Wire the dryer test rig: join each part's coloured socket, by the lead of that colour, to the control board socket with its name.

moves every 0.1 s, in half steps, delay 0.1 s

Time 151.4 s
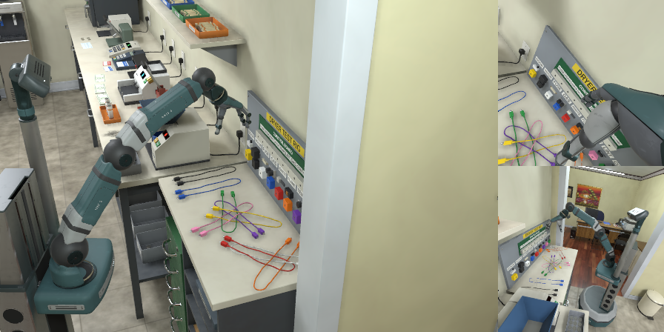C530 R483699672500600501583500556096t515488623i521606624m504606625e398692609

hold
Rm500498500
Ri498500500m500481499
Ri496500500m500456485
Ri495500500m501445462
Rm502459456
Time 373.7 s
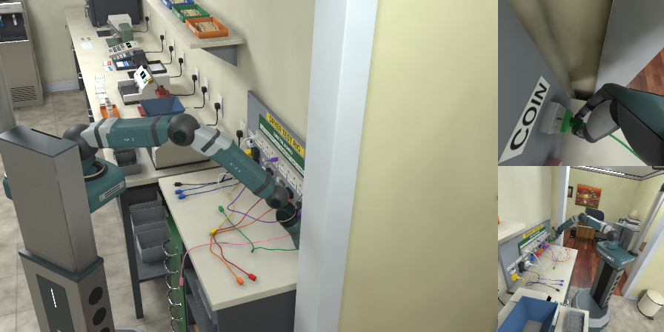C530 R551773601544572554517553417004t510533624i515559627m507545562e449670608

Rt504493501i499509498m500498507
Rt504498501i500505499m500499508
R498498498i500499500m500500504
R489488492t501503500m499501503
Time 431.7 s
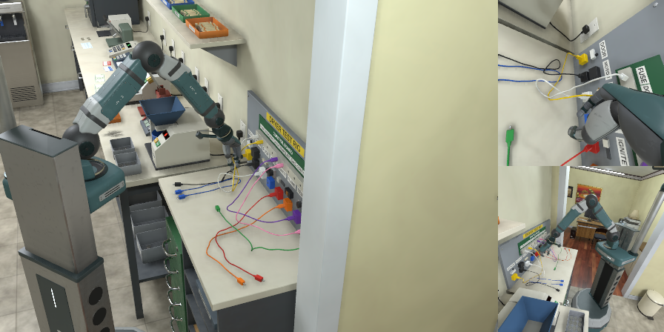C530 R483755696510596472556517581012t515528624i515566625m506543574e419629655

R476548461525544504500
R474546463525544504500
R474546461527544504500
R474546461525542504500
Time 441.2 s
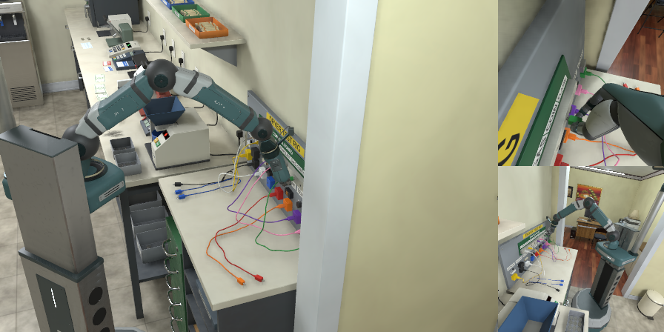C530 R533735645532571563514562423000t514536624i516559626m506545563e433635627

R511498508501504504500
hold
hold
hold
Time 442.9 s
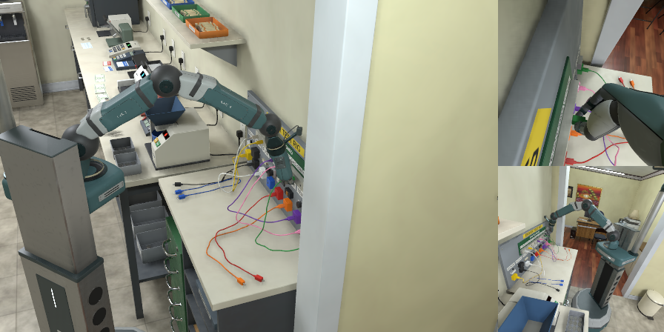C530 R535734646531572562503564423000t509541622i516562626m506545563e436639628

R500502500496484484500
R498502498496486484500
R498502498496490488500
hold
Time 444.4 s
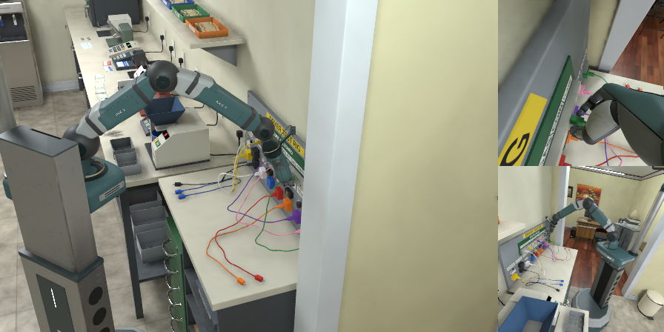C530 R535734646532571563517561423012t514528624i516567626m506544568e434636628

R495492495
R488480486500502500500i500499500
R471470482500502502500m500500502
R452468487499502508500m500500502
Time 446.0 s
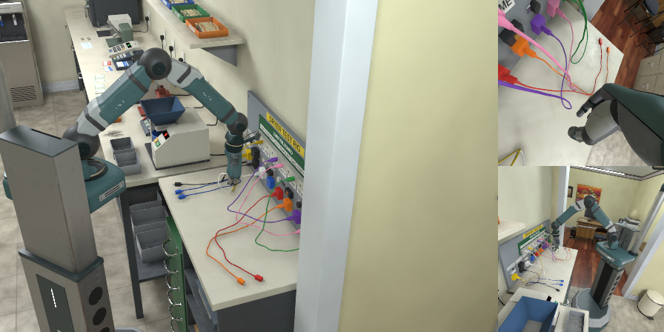C530 R478752674479582554498555416013t515527624i516566625m506544574e426632645

R419544557487484524500
R420546559485482524500
R420544559485482524500
R419544557483480523500
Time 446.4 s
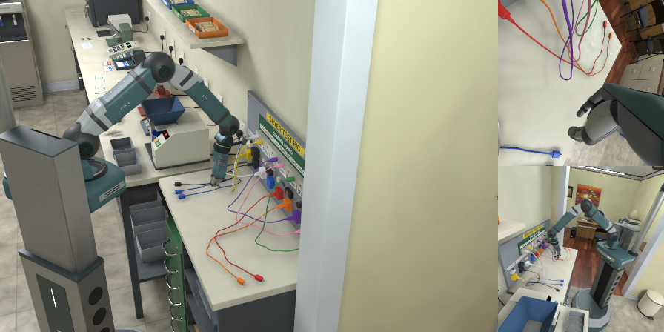C530 R460761686458581541500545411013t515527624i516566625m506544574e426640658

R419544557483480523500
R419546557481478521500
R421544556481478519500
R425544554482478517500
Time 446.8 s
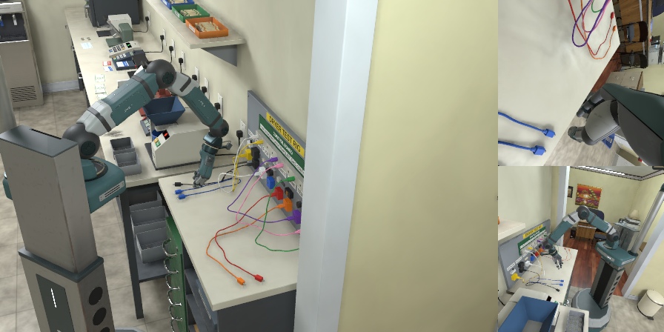C530 R441771699440577522508533406013t515527624i516566625m506544574e423652673

R441544541484482515500
R465548525489490510500
R485546510
R496536503500498500500
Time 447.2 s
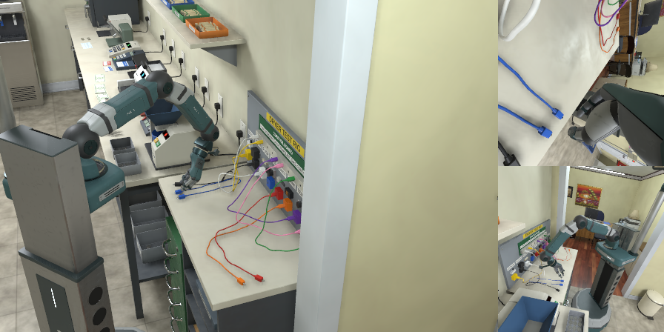C530 R432781705434574509515525404013t515527624i516566625m506544574e421665683

R502522500
R502510498
R502504498
hold
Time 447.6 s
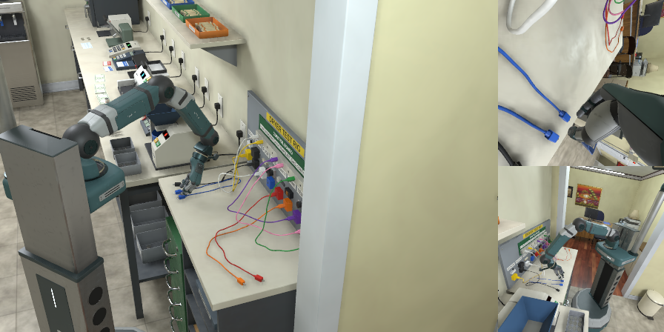C530 R432784705434574510515526405013t515527624i516566625m506544574e421668683

hold
hold
R500512500t500499500
R502522500500500500500
R502526500
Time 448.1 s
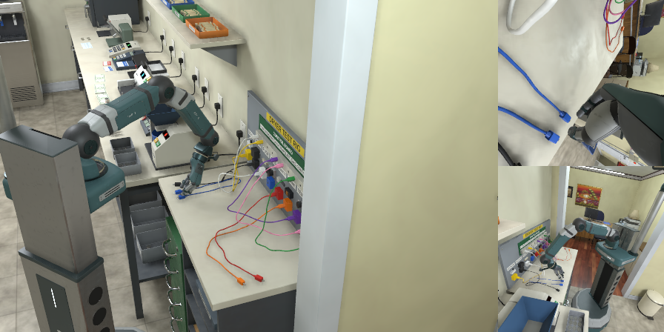C530 R432786705434574510515526405013t515527624i516566625m506544574e421670683

R500524500
R500520500
R500514502
R500508502
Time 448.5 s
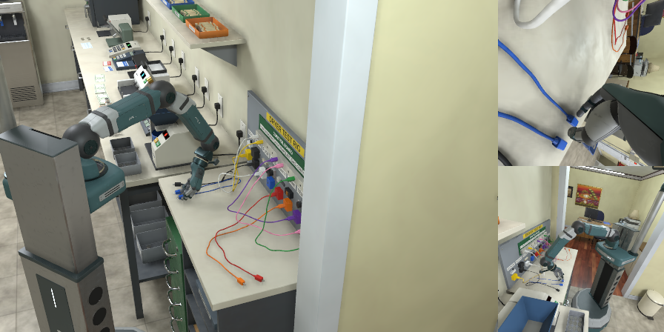C530 R432790705433574510515526405014t515526624i516566625m506544574e422673684

hold
Ri500501500
R500504498
Rt500505500i500496500
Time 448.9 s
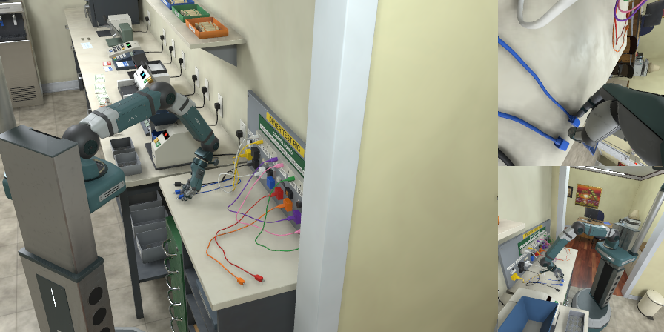C530 R432791705434574510515526405014t515527624i515566625m507544574e422674684

R502506498
R500508498i500496500
Rt501504500i501495500
Rt500504500
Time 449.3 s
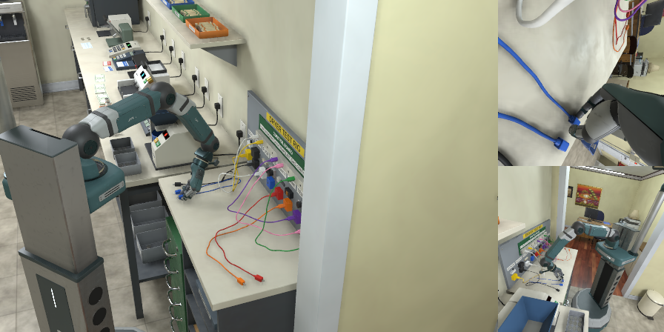C530 R432791705434574510515526405007t515531624i515563625m507544574e422674684

Ri500496500
R502506500t501503499i501496499
Rt501512496i502487496m500500497
Rt502516494i503484493
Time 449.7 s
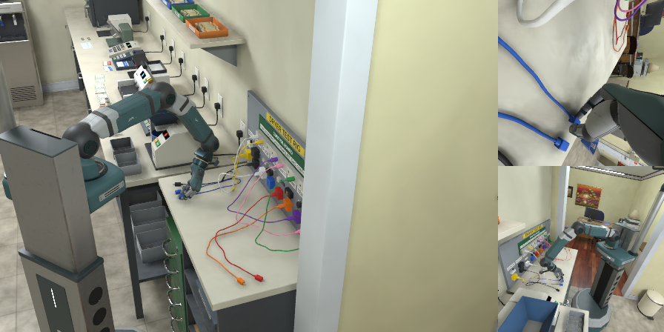C530 R432791705433574509515526405004t515533624i516560625m507544573e422674684

R500506500496504499500t501511496i502489496m500500497
R498506502473522494500t501509498i501491498m500500497
R498506502451538485500t502507499i501494499m500500497
R498504500461536480500t503506499i501495499m500500497
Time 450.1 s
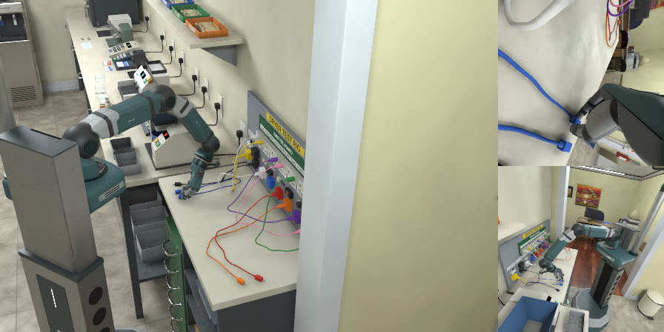C530 R432791705439579505502507400003t514533624i516559625m507544569e421680685

R495502497484524474500t503505499i501497499m500500497
R495500497496522470500t503504499i500498499m500500497
R495502497496520472500i500499499m500500499
R498502498498512484500t503504499i500499500
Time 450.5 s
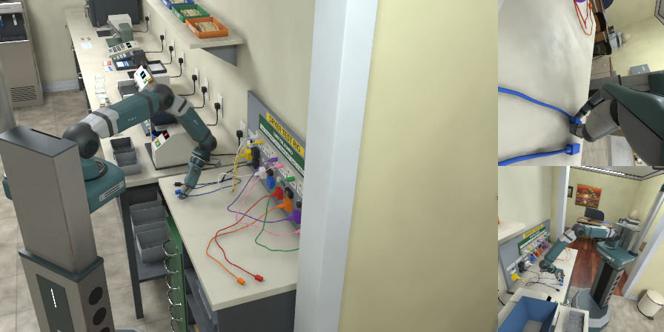C530 R431791705456589507485500401004t514533624i516559625m507544566e419675686

R500504500500502498500t502503499m500500501
R502504500502490514500i500499500m500500502
R504506499502482526500
R506506501502480530500
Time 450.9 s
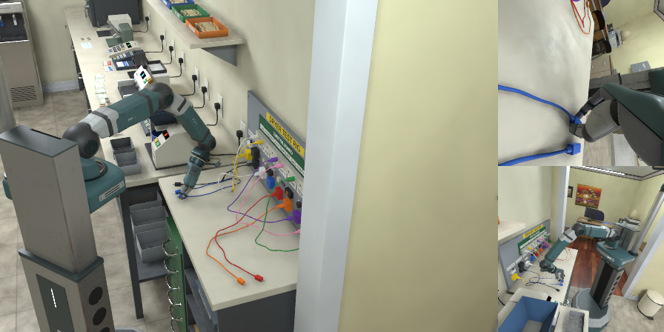C530 R431791705452587506489500401004t515533624i516559625m507544568e419675686

R504506499502484526500m500499501
R502506500501488518500t501502500
R502504500502492514500
R502504500m500500501
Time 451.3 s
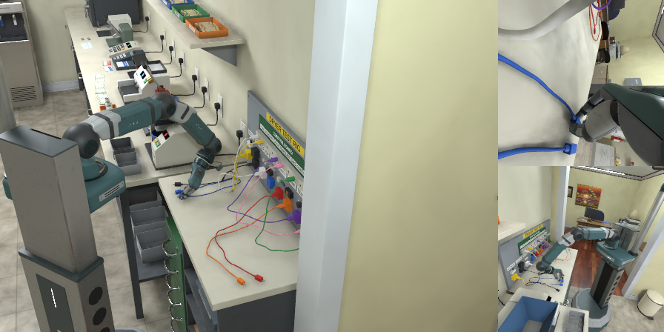C530 R432792705437578501499500400003t515534624i516560625m507543569e421684686

hold
hold
Rt501508498i501493498
R500500500t502516495i502485495m500500499
R500484498t503524490i504476490m500500497
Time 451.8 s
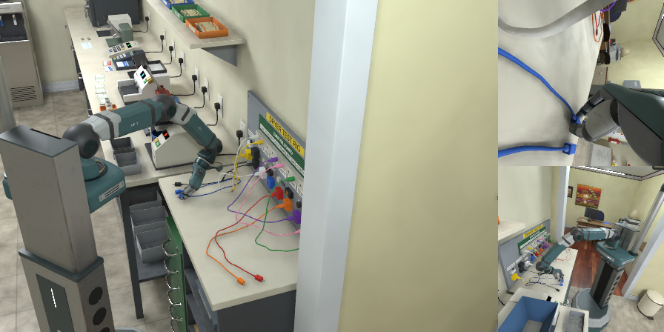C530 R432792705436577500500501400002t515534624i516559625m507543570e421686686

R502466498505498503500t503521492i504479491
R509458493517490508500t502512496i502487495m500500497
R514462488530482514500t502510497i499488496m500500497
R518472483539476514500
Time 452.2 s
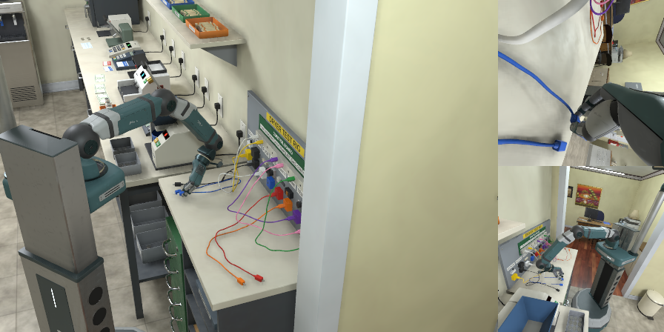C530 R433785704433574504505509401001t515535624i518559625m507543566e423675683

R520482483541472514500t503513496i501486495m500501498
R518486483541470514500t502511497i501488496m500501498
R518490483540468512500t502513495i501486494
R518492485540466508500t501510497i501490496m500501499
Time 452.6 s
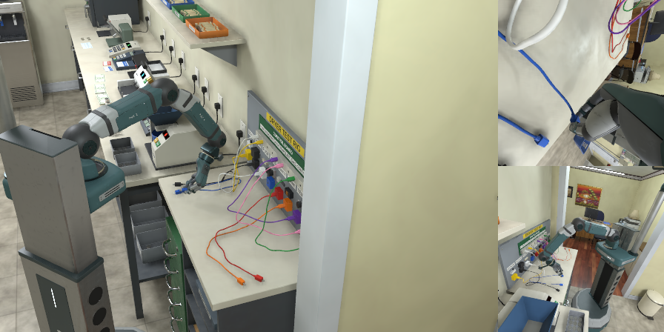C530 R437781700424564509522539411002t516535624i516559625m507544563e426666678

R518492485537466507500t501511496i501489496
R518490487535464507500t501510497i502490497
R518490485535462505500t501511496i502489496
R516490485535460503500t501513496i502486495
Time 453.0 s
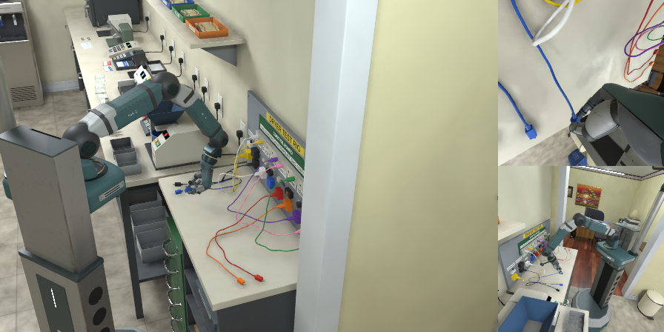C530 R441779697418557506540563434002t516535624i516559625m507545563e427659673

R516490487533458501500t501511497i502488496
R517490489532458499500t501513496i502486495
R517490489530458498500t501516494i503484493
R517490489528456496500t501518493i503481492
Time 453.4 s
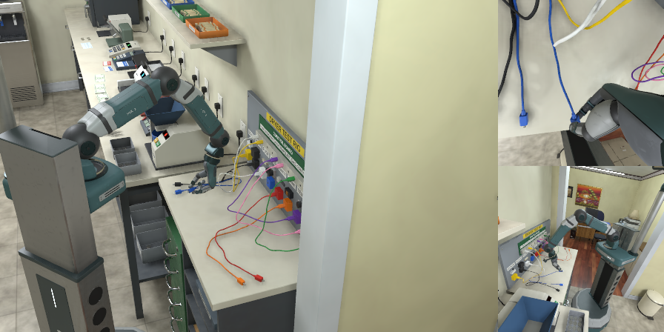C530 R444777694418557496554575462002t516535624i516559625m507545563e428654670

R517490489526454496500t502521492i504479491
R517488491525454494500t502523491i504477490
R515490492523454492500t502520492i504480491
R515490494521452493500t501516494i501482493
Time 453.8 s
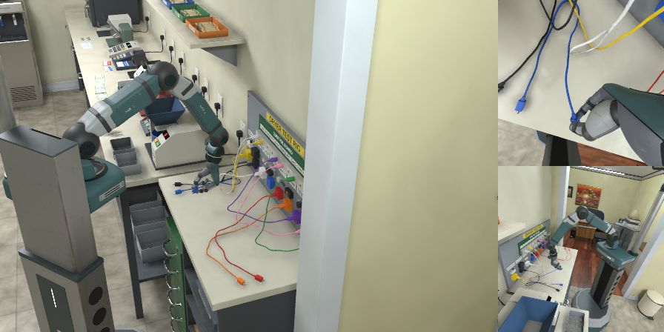C530 R448774691425563479564577501001t516536624i519559625m507545563e427648666

R517490493519452491500t501509497i498489496
R518488495519452491500t502508497
R518488495517452489500i500489496
R516490496514452488500
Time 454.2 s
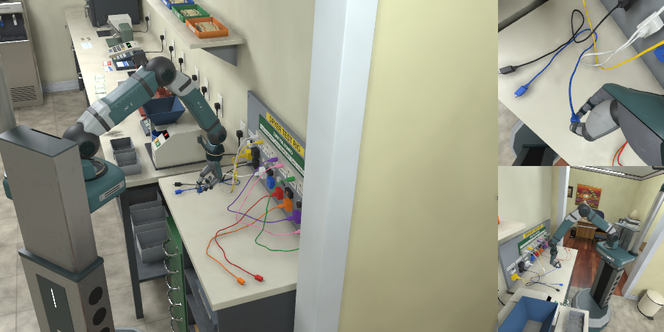C530 R452773689440571464562570535002t516535624i516559625m507545563e425643664

R515492494514450488500
R516490496512450486500
R515490494510452486500
R515490494510452484500
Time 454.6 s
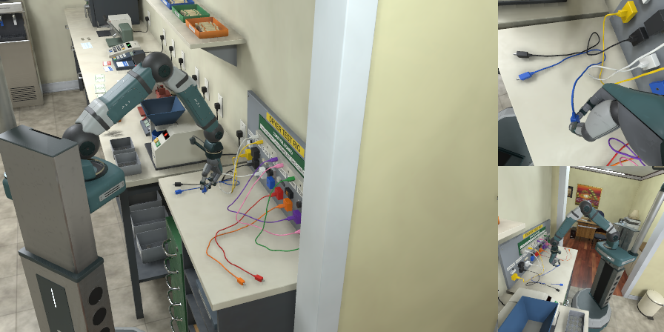C530 R457771688463580453550560562002t517535624i516559625m507545563e423639662

R513490494509450482500t499509497
R513490494508450483500
R513492492505452481500
R515492492503452481500
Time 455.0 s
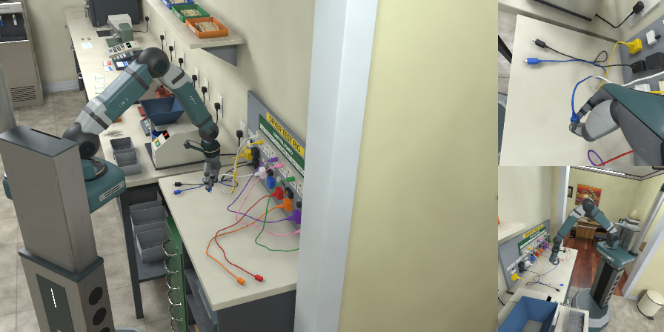C530 R460769687488586450533551579002t517535624i516559625m507545563e421636660

R515492492503452479500
R517492493501452478500
R517492493499452478500
R521494495498454476500
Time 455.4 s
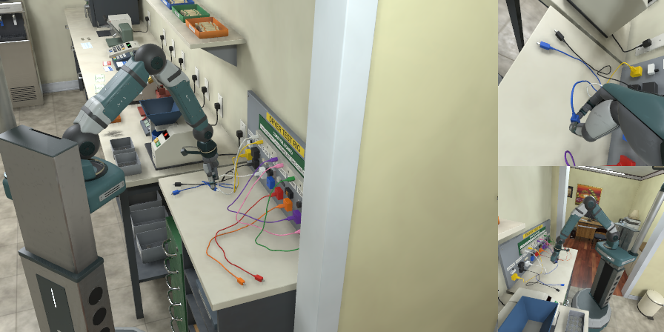C530 R465767685523586453507546588002t516535624i516559625m507545563e419632658

R528494498498454474500
R546496507496456474500
R565500519494458475500
R583502530492462475500
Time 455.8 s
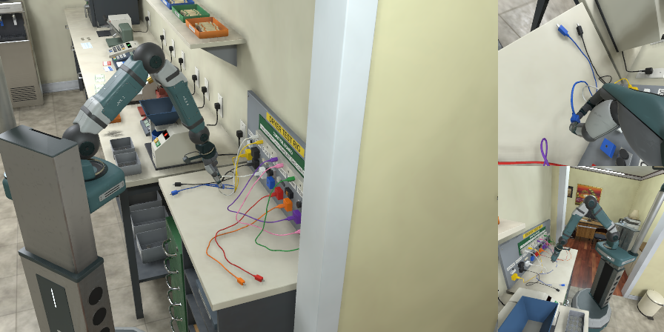C530 R472766686549579463489548587002t516535624i516559625m507545563e419632658

R592506537492466477500t499510497i502488496
R595512538493472479500t500513496i503486495
R586522536495478482500t500516495i503483494
R567530526497488490500t501518493i503481492
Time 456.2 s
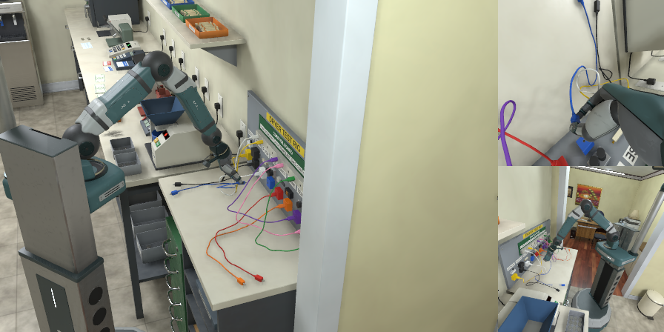C530 R495768694571566475476556579002t516535624i517559625m507545563e427643660

R547532519499496496500t501520492i503479490
R530524514t503524490i505476489
R520514509t502517494i503483493
R511506504500502500500t501510497i502490497
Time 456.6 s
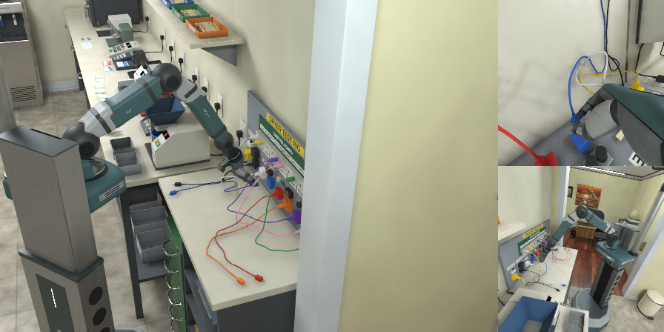C530 R504773698574563476475558577001t515536624i516558625m507545563e431651662

R504502501
R502500502
hold
hold
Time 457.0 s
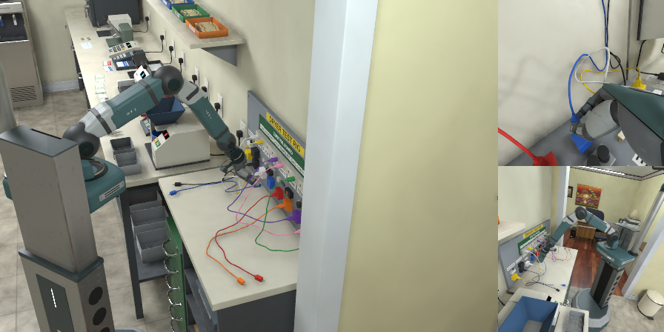C530 R506774699573564476475558578002t515535624i516559625m507545563e432652662

hold
R504500501
R509500505
R515500508
R520498509
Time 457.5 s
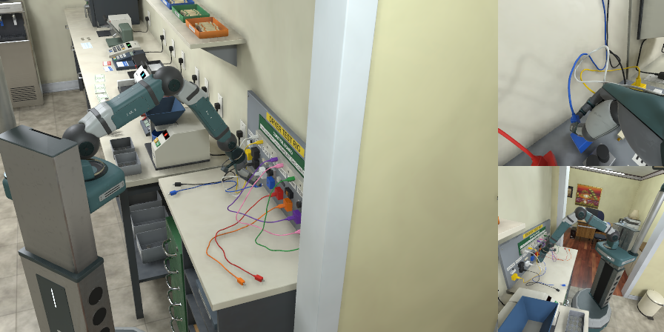C530 R507774699573564476475558578002t515535624i516559625m507545563e432652662

R517500508
R513500506
R511500504
R509500503
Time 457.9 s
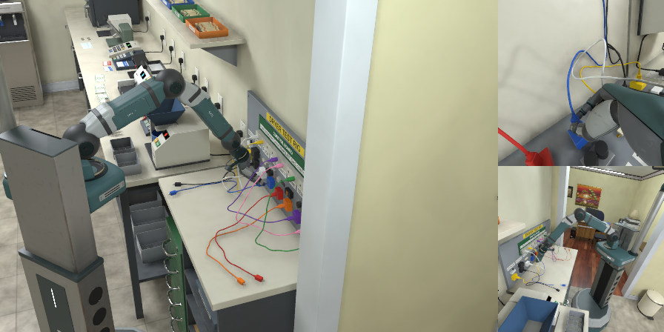C530 R511774701573563476475558578002t515535624i516559625m507545563e433655663

R509498503500498500500
R510498502498498500500
R512500502498498500500t501512497i502487496
R514500502498498500500t501514495i502485494
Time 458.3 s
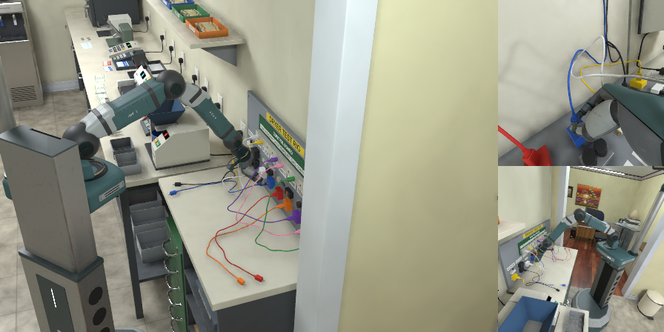C530 R512774701573563476475559577002t516535624i516559625m507545563e433656663

Rt500517494i502482493
Rt501519493i503480492
Rt501522492i504478491
Rt502524490i504476489
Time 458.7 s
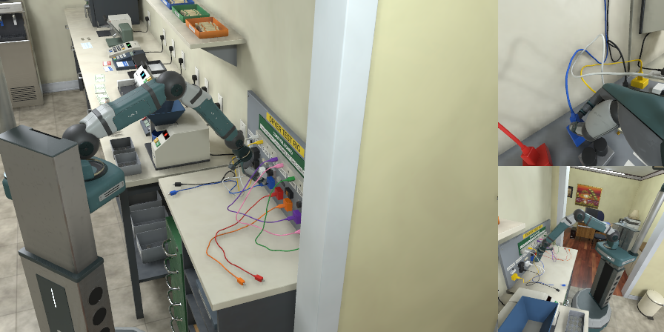C530 R513774701573563476474559576001t517535624i518558625m507545563e434657663

hold
R506498501t502525489i505475488
R508498501500498500500t502528487i505472486
R512496502498498500500i506471486
